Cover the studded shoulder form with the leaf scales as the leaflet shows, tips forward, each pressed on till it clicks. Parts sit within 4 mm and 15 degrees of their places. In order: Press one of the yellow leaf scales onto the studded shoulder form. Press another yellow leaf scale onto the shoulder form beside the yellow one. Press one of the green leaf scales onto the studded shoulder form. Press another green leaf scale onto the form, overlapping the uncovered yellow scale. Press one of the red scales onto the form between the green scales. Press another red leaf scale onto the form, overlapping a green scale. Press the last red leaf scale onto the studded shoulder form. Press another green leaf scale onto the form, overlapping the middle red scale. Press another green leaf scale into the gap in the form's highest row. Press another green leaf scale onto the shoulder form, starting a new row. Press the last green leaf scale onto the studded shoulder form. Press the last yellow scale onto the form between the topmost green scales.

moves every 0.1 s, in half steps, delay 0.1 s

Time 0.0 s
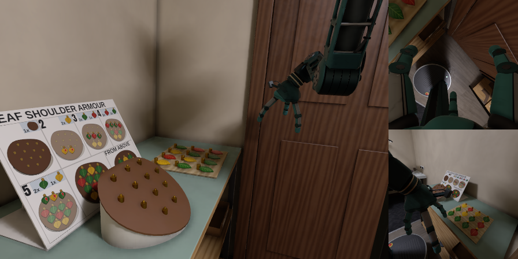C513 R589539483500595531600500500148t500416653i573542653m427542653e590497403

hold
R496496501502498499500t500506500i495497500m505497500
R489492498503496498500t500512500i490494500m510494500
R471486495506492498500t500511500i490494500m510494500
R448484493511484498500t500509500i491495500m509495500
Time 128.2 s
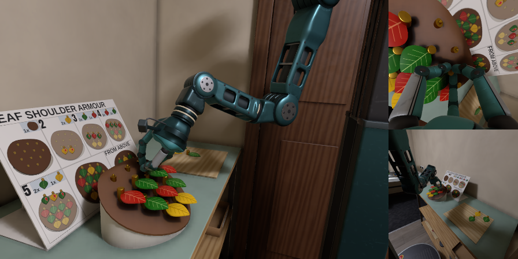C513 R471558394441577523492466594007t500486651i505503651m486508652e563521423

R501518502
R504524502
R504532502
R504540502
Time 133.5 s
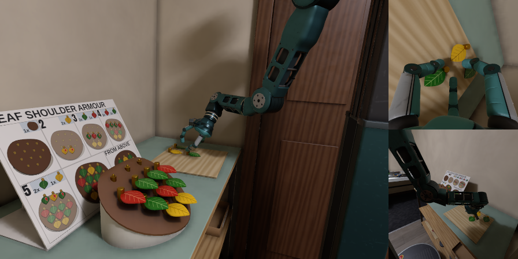C513 R496577507442579521492469595042t500471653i525515652m474515653e565518457

hold
R500506500t500505500i496498500m505497500
R500514500
R500520500t500505500i496498500m505497500
R500522500t500505500i496498500m505497500
R502520499t500505500i496498500m505497500
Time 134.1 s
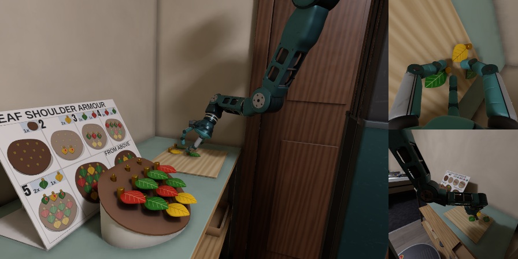C513 R496580507442579520492469595030t500477653i521512652m480512653e565518458

R500514500t500505500i496498500m505497500
Rt500505500i496497500m505497500
Rt500505500i496497500m505497500
Rt500505500i496497500m505497500
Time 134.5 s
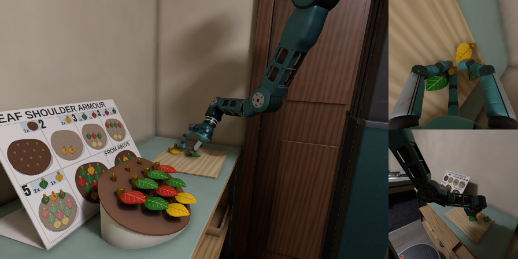C513 R496582507442579521492469595019t500483653i516509653m485509653e565518458

Rt500500499i495497500m501499499
Rt500500499i495497500
Ri495497500
Ri495497500
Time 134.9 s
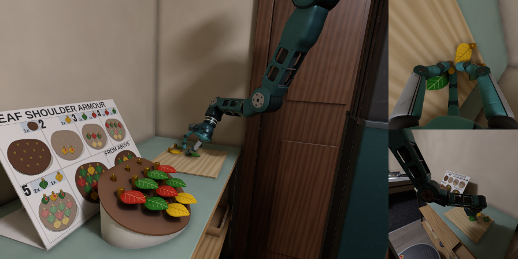C513 R496582507442579521492469595015t500483653i511507653m485509653e565518458

Ri495497500
Ri495497500
Rt500504498i496497497m505497497
Rt500510496i489494492m513492493
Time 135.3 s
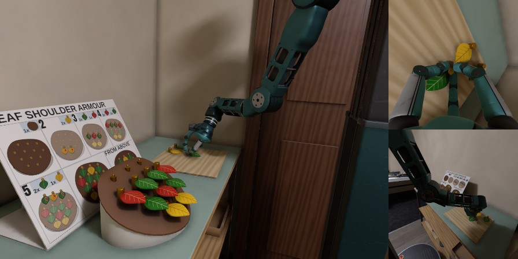C513 R496582507442579521492469595012t500483653i507504654m485509653e565518458

Rt500512494i487492490m516491491
Rt500511495
Ri489493492
Rt500511495
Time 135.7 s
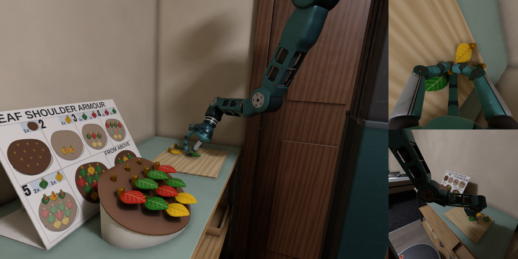C513 R496582507442579521492469595008t500484652i505503651m487508652e565518458

R500490500t500512494i488493492m515491491
R501480497m515491491
R495464486m515490491
R492452471m515490491
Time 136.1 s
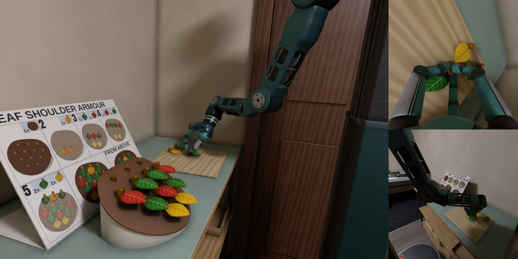C513 R496578506442579521492469595008t500484652i505503651m487508652e565518457

R483444448m515490491
R477446426501500502500t500513494m516490491
R472452410t500514493i486492490m518488489
R470458404t500516492i484491489m519488488
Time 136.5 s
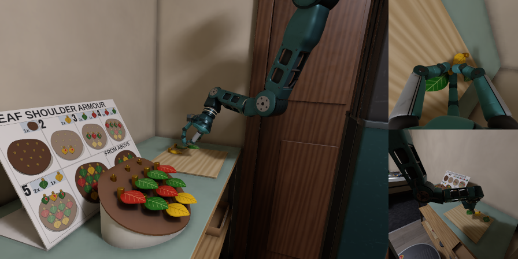C513 R492568495442579521492469595008t500484652i505503651m487508652e568521448

R468464401499498503500m519488488
R468466401i485491489m519488488
R466468399m519487488
R469470400m519487488
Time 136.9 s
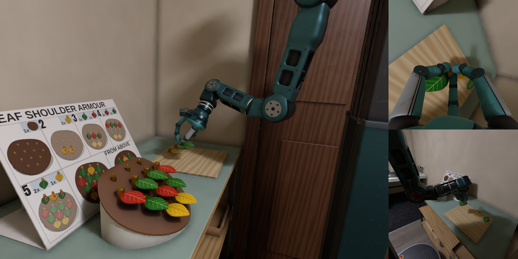C513 R486561474441578521492468595007t500485652i505503651m487507652e571523440

R469472400501498502500i486491490m519487488
R468472398m519487488
R465472397499498503500m518487488
R468474398m518487488
